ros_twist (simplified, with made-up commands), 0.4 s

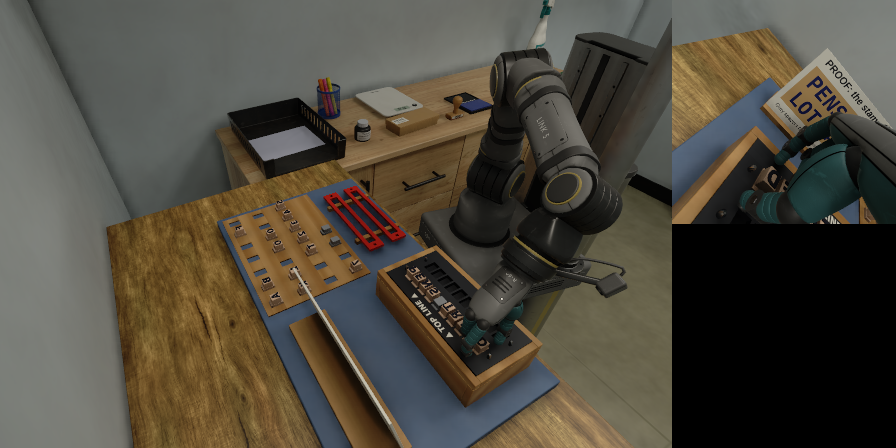R 344 386 95, 1 0 -100, 97 23 1, 19, tips 24 14 104, 17 63 105, 4 28 69. Base. Camera 601 609 550, -19 -73 -65, -96 27 -1

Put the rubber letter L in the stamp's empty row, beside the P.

twist: {linear: {x: 0.000, y: 0.000, z: 0.000}, angular: {x: 0.00, y: 0.00, z: 0.00}}
gripper: {position: 0.010}
thumb: {thumb_x: -0.009, thumb_y: 0.013, thumb_z: 0.000}
index: {index_x: 0.001, index_y: -0.010, index_z: 0.001}
middle: {middle_x: 0.000, middle_y: 0.000, middle_z: 0.000}
cmd_vel: {linear: {x: 0.000, y: 0.000}, angular: {z: 0.000}}
